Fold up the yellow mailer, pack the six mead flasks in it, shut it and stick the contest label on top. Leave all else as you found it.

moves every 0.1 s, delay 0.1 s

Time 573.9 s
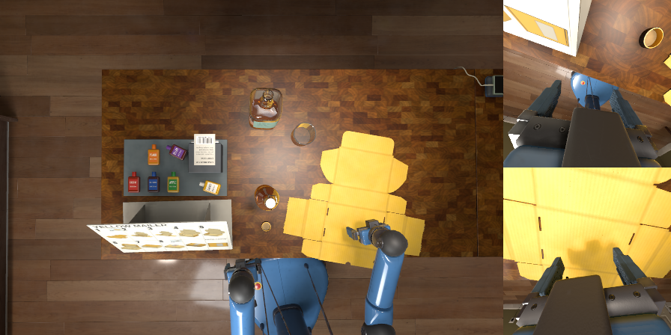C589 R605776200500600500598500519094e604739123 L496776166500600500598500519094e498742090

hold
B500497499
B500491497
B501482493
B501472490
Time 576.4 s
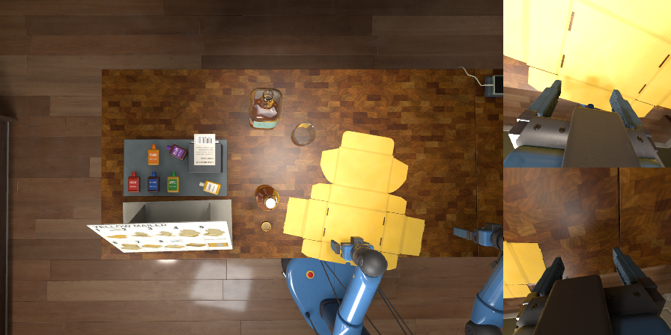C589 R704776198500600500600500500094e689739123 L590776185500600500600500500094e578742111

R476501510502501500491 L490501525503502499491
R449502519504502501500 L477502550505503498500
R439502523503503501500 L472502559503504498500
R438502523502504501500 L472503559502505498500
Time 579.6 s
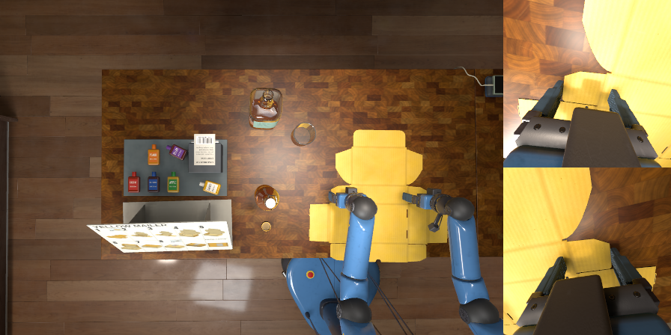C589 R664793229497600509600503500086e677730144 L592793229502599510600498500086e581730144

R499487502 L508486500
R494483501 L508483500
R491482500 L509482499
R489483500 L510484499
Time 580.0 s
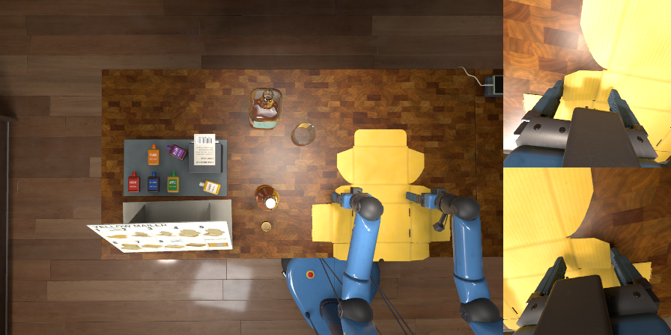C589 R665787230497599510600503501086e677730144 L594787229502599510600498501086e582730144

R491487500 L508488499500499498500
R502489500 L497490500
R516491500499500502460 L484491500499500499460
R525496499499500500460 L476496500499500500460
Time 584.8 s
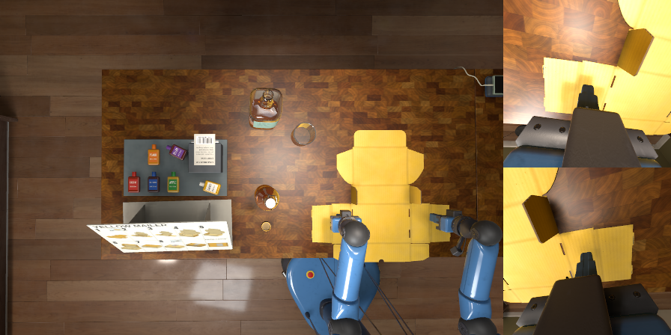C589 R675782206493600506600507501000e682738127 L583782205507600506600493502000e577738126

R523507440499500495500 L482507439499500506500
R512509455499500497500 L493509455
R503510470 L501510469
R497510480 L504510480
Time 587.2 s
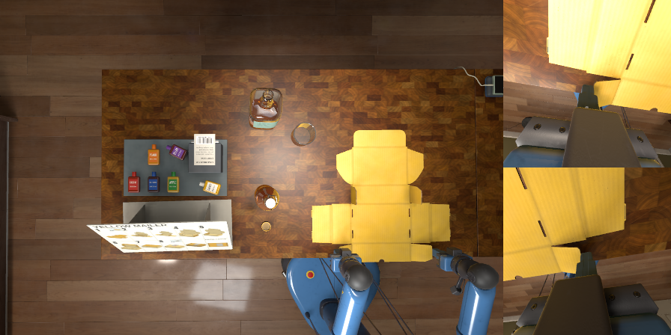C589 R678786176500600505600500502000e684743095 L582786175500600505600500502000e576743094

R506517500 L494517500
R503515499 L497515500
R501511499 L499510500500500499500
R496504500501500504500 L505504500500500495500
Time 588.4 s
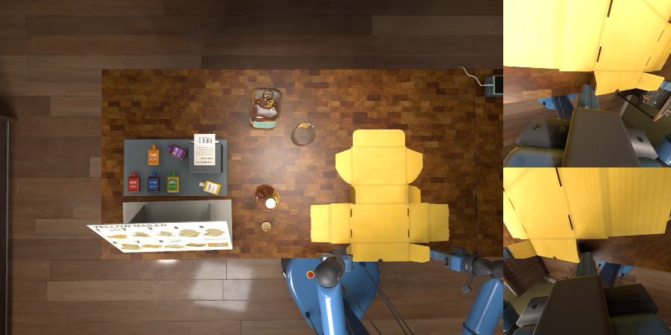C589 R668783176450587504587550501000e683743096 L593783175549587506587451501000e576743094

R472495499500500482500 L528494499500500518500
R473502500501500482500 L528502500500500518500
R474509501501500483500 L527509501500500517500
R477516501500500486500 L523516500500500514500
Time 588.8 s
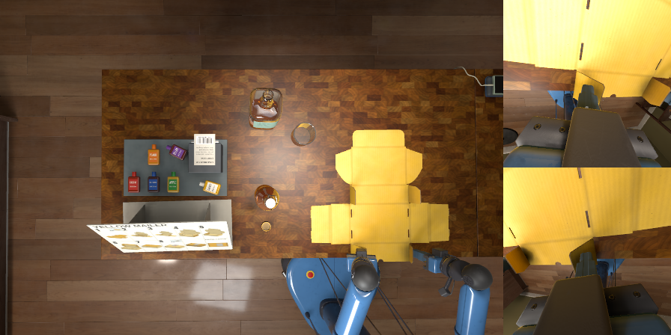C589 R655783176476597505597524502000e684743096 L605783175524597505597476501000e575743095

R482521501500500490500 L517520500500500511500
R489520500500500493500 L511520500500500507500
R495515499500500496500 L505516500500500503500
R498508499 L502508500500500501500
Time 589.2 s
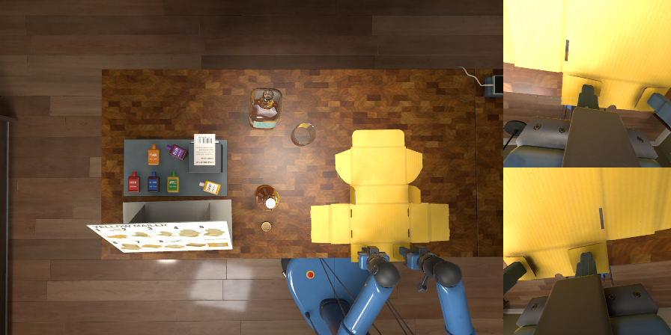C589 R648791176490599505600510501000e683743099 L612790175509599505600491502000e577743099

R500503499 L500502500
R508488499499500504500 L492488500500500496500
R519471500499500507500 L481471500500500493500
R530465500501500505500 L470465500501500495500
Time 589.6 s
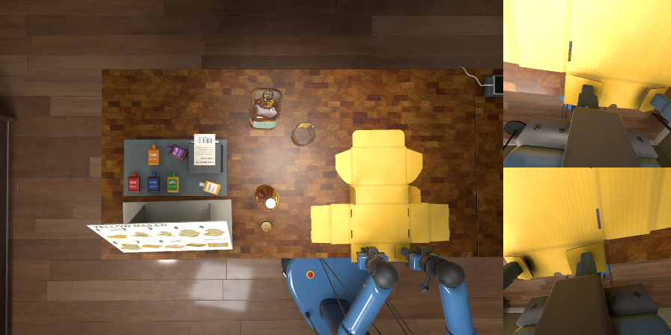C589 R651787176488599505599512501000e683743099 L610787176511599505599489502000e576743099

R536470499504500501500 L464469499504500499500
R529473503512501496500 L471472500513499503500
R517475509519502493535 L482475502522497505530
R503484516518502493500 L494486500527496503500
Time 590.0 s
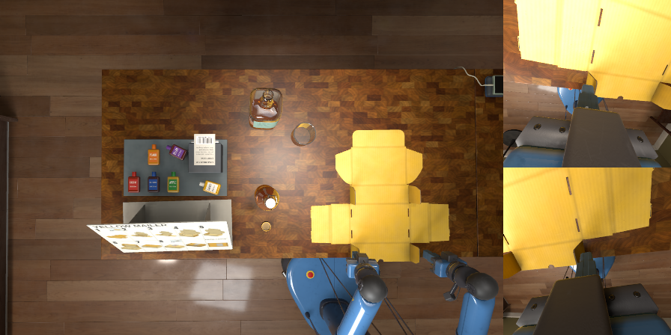C589 R664774178489598518599511502000e684743094 L597774176511597520599488501000e575743093

R494495523514501494500 L502496497530496501500
R490500527513500495500 L505499496530497501500
R490501527512501495500 L505499496530497500500
R493505528511501497500 L505499495527497499500
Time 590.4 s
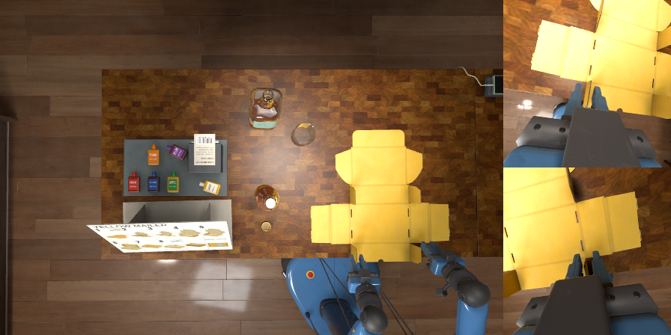C589 R661772188497592539600502502029e685743092 L597771175506580560600491503029e565738070

R496509529510500499500 L505499494524498500500
R498511529509500500500 L506499494523498500500
R499513529509500500500 L505498495516500499500
R499515528508500500500 L502498498507500499500
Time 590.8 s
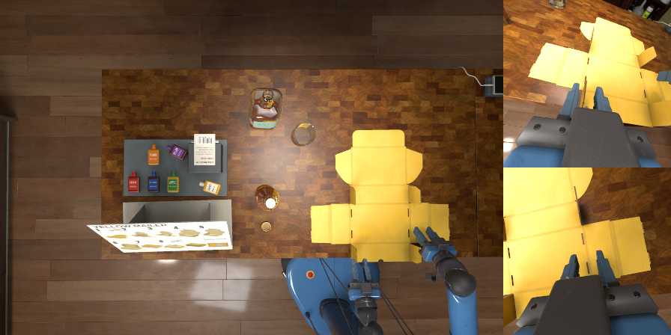C589 R659776201500585553600500501035e684743096 L600771172504554584599490502030e547731062

R500511519506500501500
L501500500500500500500
R501501500
hold
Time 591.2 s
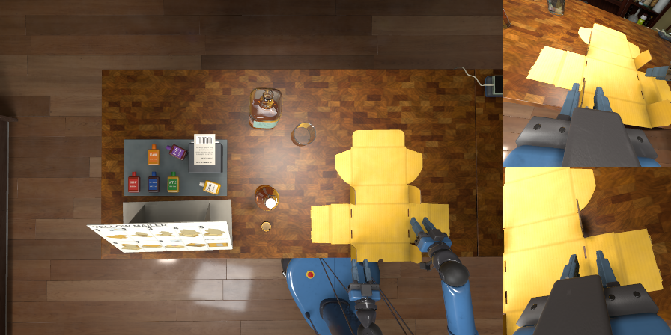C589 R659780207499581558600500501035e683743098 L600771172504551586599489502030e545730063

L499500500
hold
L500503500
R499500501500499500500 L500511500499500500500
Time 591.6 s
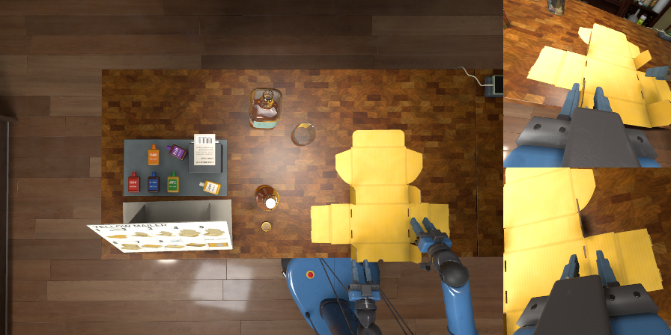C589 R659780207499581558600501501035e683743098 L600771172504551586599489502030e545730063

R498500502 L499519501
L499521501499499500500
L499518500498499500495
L500510500
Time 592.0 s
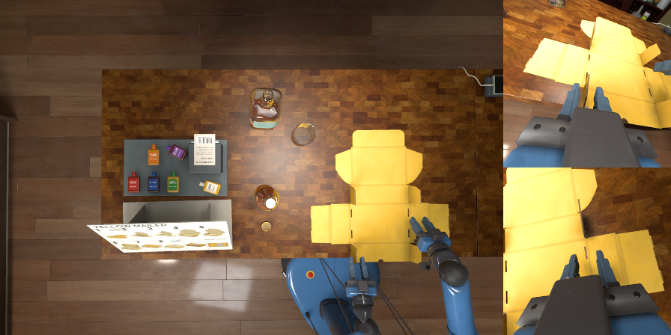C589 R658780208498581558600501502035e683743098 L600779172503553585599489503030e546731063

hold
hold
L500500499500500500495
L500500499500500500495
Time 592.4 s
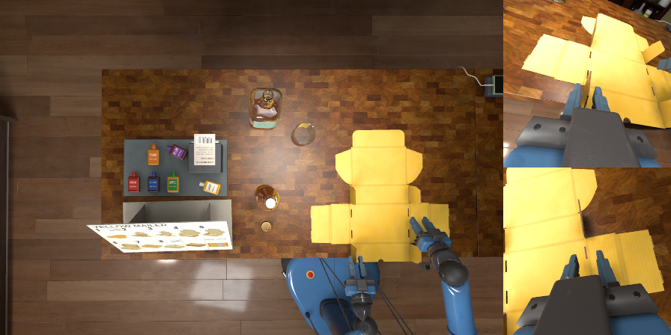C589 R658780208498581558600501502035e683743098 L600780172503553585599489503022e547732064

L500500500500500500495
L500499500500500500495
L500499500500500500495
L500500500500500500495
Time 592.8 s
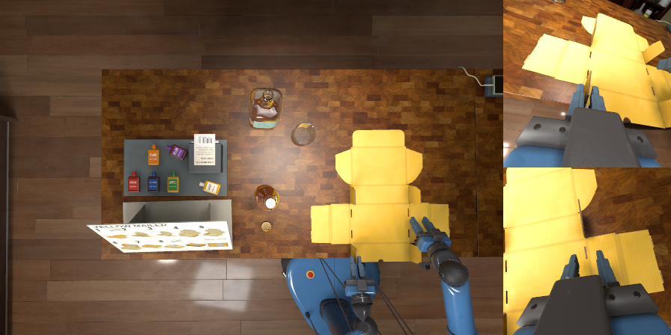C589 R658780208498581558600501502035e683743098 L600780172503553584599489503012e547732064

L500500500500500500497
L500500500500500500497
hold
L500500500500500500497
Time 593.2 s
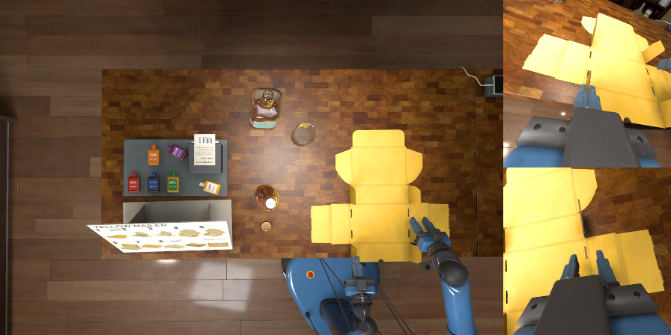C589 R658780208498581558600501502035e683743098 L600781172503553584599489503004e547732064

hold
hold
L500499501498500501500
L501497505490499503500
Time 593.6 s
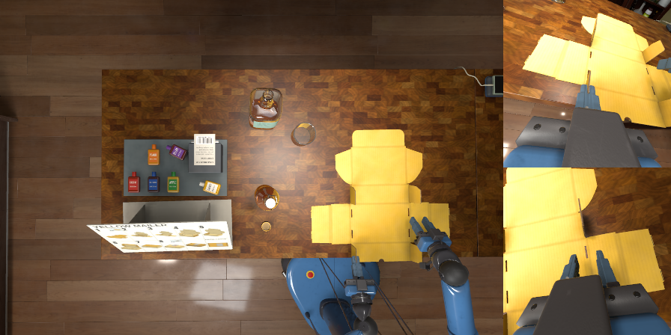C589 R658780208498581558600501502035e683743098 L600780172503554584599490503002e547732063

L501495509482499503505
L501496511479500502500
L501497511478501500500
L501498511478500500500
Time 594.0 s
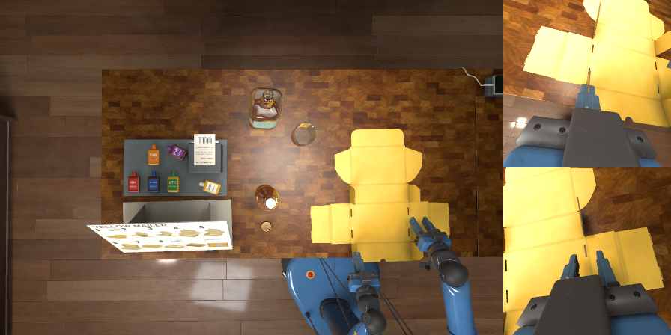C589 R658780208498581558600501502035e683743098 L600778176501574568600494505002e556736067

L500499511478500500500
L500501512478500500500
L500503512478500500500
L500504512478500500500
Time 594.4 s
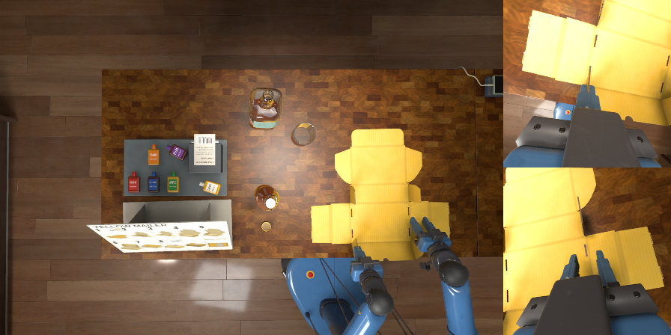C589 R658780208498581558600500502035e683743098 L600777181503591540600494506002e570742082

L500506512478500500500
L499508512479499500500
L499510512482499500500
L499512513488499500500
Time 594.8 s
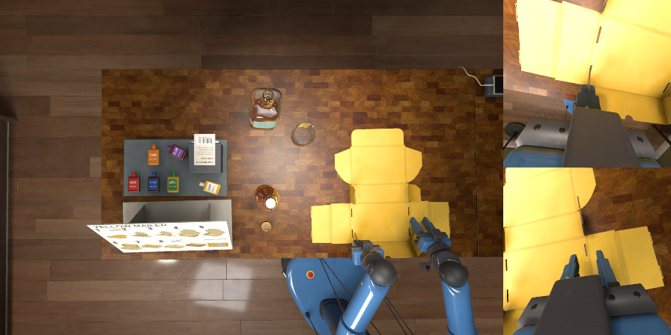C589 R658780208498581558600501502035e683743098 L600778186504600508600495508002e578743105

R499501501 L499514515494499501500
R499504501 L499517516497499502500
R499508502 L499518516498499503500
R500512502 L499519514500499502505
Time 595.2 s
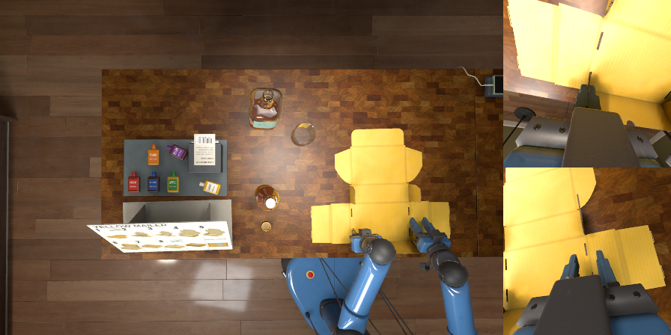C589 R658780207498581559600501502035e683743098 L600780191503600495600498509003e581741118

R500514502 L499519512503499502500
R500514502 L500519508
R500513501 L499518505
R500511501 L500515500502500501500
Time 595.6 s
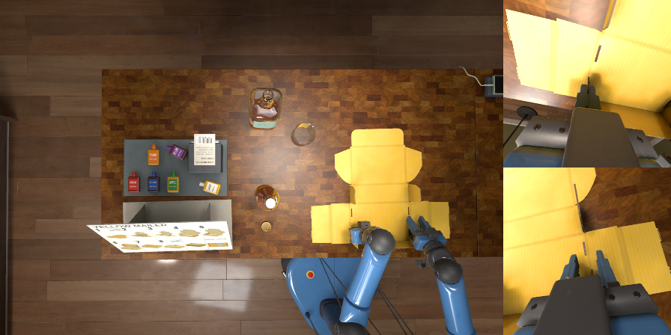C589 R658787208498581558600501502035e683743098 L600783197501600494600500509003e582739123

R500510501
R500507500
R500506499 L499512496502499501527
hold
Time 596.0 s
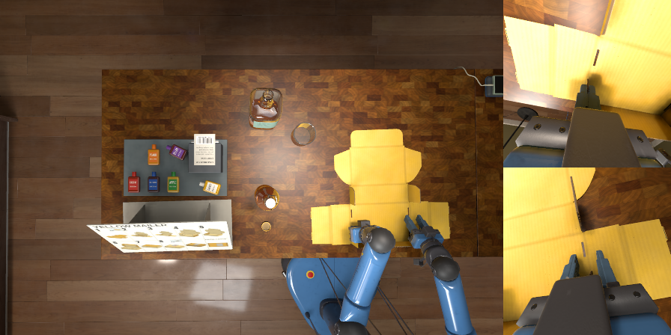C589 R658790208498581558600501502035e683743098 L600784197500600494600500509010e582739124

L500503500
hold
L500494501502500499500
L501476501507500498500
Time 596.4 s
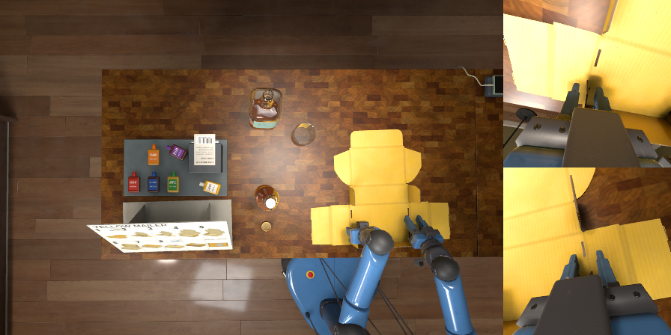C589 R658790208498582558600501502035e683743098 L600786196500600496600500509030e582740122

L501462505510500497500
L500466515509501497500
L500476529505502499500
L499485548499504500500
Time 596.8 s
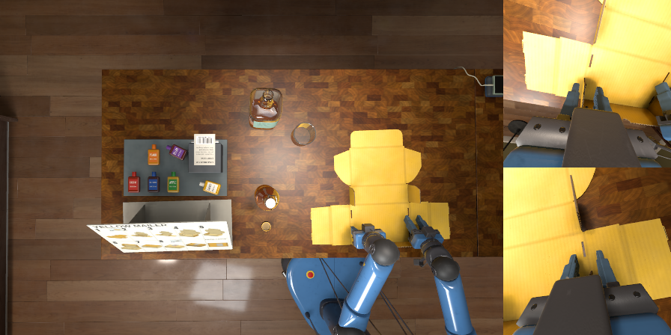C589 R658790208498582558600501502035e683743098 L600772201504599509600495508030e581740120

L498493558493505501500
L498499551488504500500
L499502540486502498500
L499503530490501496500
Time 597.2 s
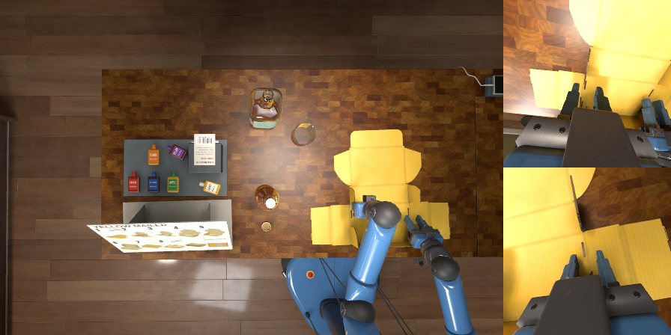C589 R658790208498582557600501502035e683743098 L599770223504600496600496502030e584729145

L500503523496500494500
L500502513499500496500
hold
hold
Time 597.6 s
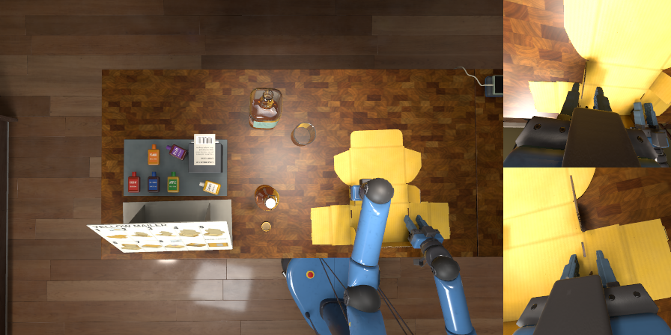C589 R658790208498582557600501502035e683743098 L598771231510599489599490502030e583719159

R500504501501498499500 L500511500500499500500
R500504503501497499500 L499521499499498500500
L499524499499498500500
R501503502 L499522500499498500495
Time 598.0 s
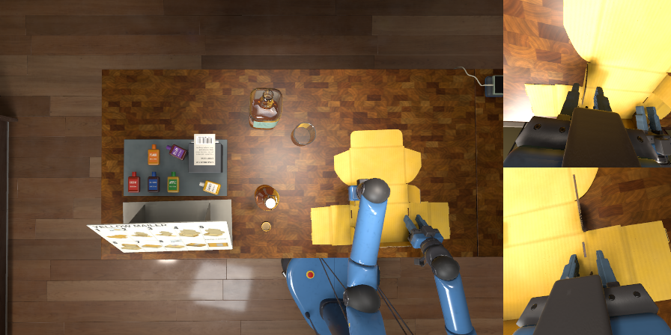C589 R658790208497582557600500505035e683743098 L598776231511599488599490504030e583719158

L500514501
hold
L500500500500500500495
L500500500
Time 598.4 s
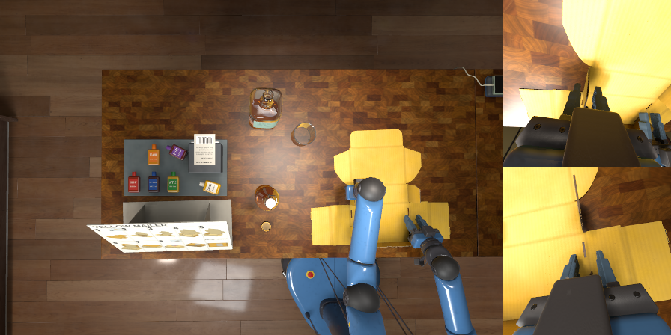C589 R658790208497582558600500505035e683743098 L598781231511599487599490505020e583719159

L500501501500500500495
hold
L501500501500500500495
hold
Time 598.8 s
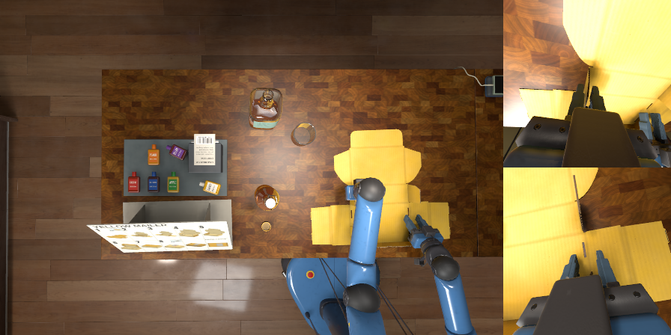C589 R658790208497582558600500505035e683743098 L598781230511599487599490505010e583719159

L500500500500500500497
hold
L500501501500500500497
L501500501501500500500
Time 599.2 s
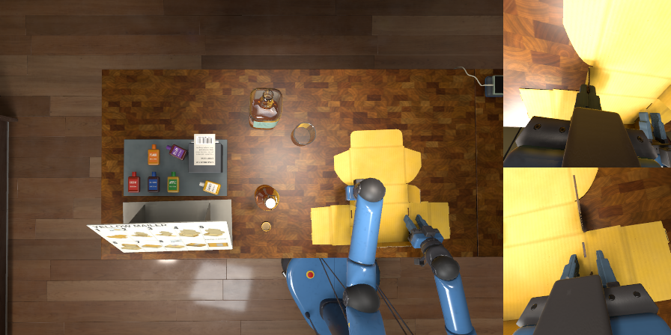C589 R658790208497582558600500505035e683743098 L598781230511599488599490505002e583719159

L502498498508500501500
L502496494516500502500
L500495490520500498500
L498496489521501494505
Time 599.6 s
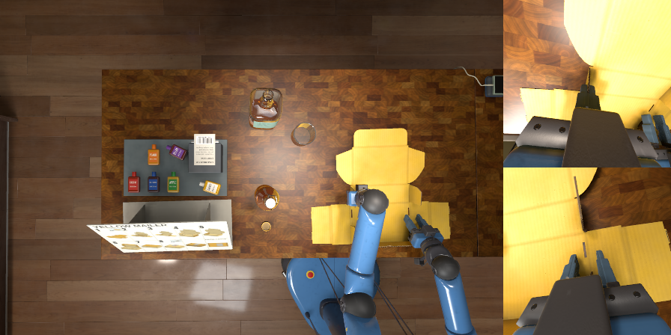C589 R658790209497582557600500505035e683743098 L598780229509600500600491503002e583726150

L497497489521503492500
L497498489522504492500
L497500489522505492500
L498501489521505492500
